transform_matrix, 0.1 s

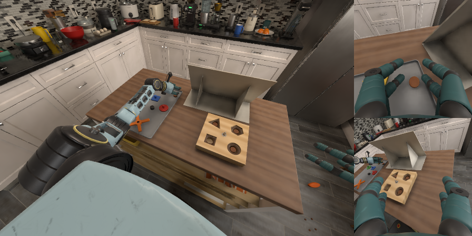R 463 -238 1113, 64 60 -47, 53 -80 -29, 112, tips 19 -66 131, 19 66 131, -19 66 131, -19 -66 131. L 659 437 922, 80 -11 -59, -13 -99 0, 36, tips 19 26 131, 19 -26 131, -19 -26 131, -19 26 131. Base. Head 35 51. Camera 115 44 1433, 51 36 -78, 57 -82 0
right matrix: 0.551 0.532 0.643 0.463 0.065 -0.796 0.602 -0.238 0.832 -0.290 -0.473 1.113; gripper: 0.112; thumb: 0.019 -0.066 0.131; index: 0.019 0.066 0.131; middle: -0.019 0.066 0.131; ring: -0.019 -0.066 0.131
left matrix: 0.582 -0.131 0.802 0.659 -0.074 -0.991 -0.108 0.437 0.810 0.003 -0.587 0.922; gripper: 0.036; thumb: 0.019 0.026 0.131; index: 0.019 -0.026 0.131; middle: -0.019 -0.026 0.131; ring: -0.019 0.026 0.131
base: 0.000 0.000 0.000
head: 0.612 0.890

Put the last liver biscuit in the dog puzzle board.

right matrix: 0.550 0.532 0.644 0.464 0.065 -0.796 0.602 -0.238 0.833 -0.289 -0.472 1.113
left matrix: 0.582 -0.130 0.802 0.662 -0.074 -0.991 -0.107 0.445 0.810 0.003 -0.587 0.905; thumb: 0.019 0.025 0.131
